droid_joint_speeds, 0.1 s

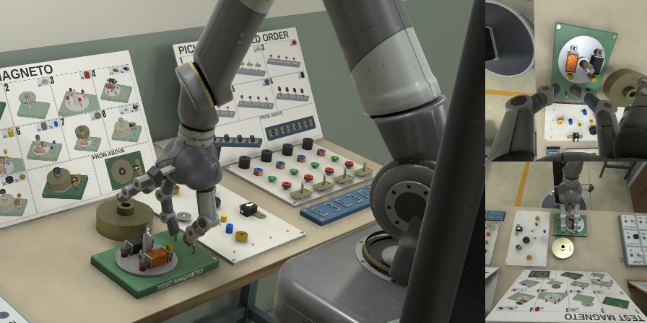R joints -18 26 -19 126 12 30 -28, 505 7 83, 8 0 -100, 99 8 8, 16, tips 0 -22 176, 30 124 157, 0 17 178, -30 124 157. Torso joints 789. Camera -412 871 778, 62 -68 -40, -70 -71 11

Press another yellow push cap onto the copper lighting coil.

[0.49, 0.32, 0.03, -0.52, -0.04, 0.27, -0.40, 0.88, 0.000, 0.000, 0.000, 0.000, 0.000, 0.000, 0.000, 0.010, 0.009, 0.000, 0.000, 0.000, 0.001]
